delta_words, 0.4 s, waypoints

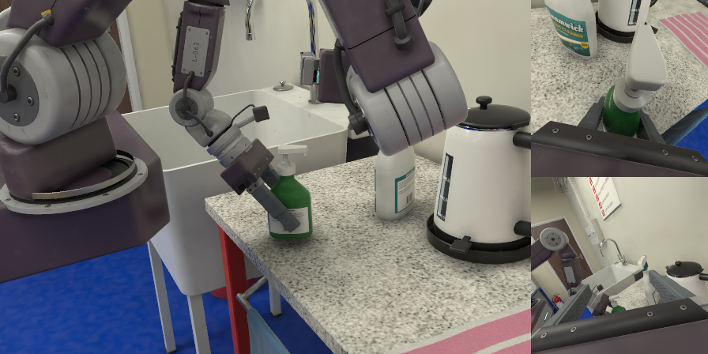R 100 138 663, 2 11 99, 99 14 -4, 110. L 15 441 905, 62 77 -18, -27 0 -96, 50. Camera 488, -3 37 93, 100 8 0

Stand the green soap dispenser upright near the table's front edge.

R right 0 tipaway 0 L left 1 down 9 tipaway 0 open 40
